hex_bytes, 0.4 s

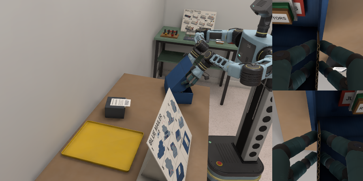R 331 652 1480, -59 80 0, -2 -1 -100, 0, tips 19 -5 130, 19 8 131, -19 7 130, -19 -6 130. L 332 651 1266, -59 81 0, 2 1 -100, 0, tips 18 7 130, 19 -6 131, -19 -8 131, -19 5 131. Base. Camera 795, 2 49 87, 100 -4 0

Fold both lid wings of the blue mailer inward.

800800800800800800FFF80075685F80091388A80090289E8006F988E800800800800800800FFF800800800800800800800800800800800800800800800
